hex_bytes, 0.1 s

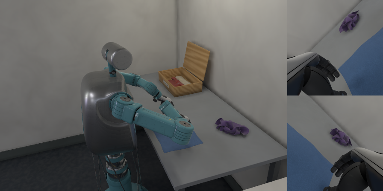R 168 859 1205, -2 100 -1, 96 2 28, 36, tips 15 22 124, 21 72 126, 4 73 125. L 95 860 1455, -1 100 -1, -96 -2 -28, 35, tips 15 -22 124, 21 -72 126, 4 -72 125. Base. Camera 963, -4 44 90, 100 8 0

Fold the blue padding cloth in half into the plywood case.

7E27FB87F800800800A0180080080080080080080080080080E80C880800800800A128008008008008008008008008008007FB7FF
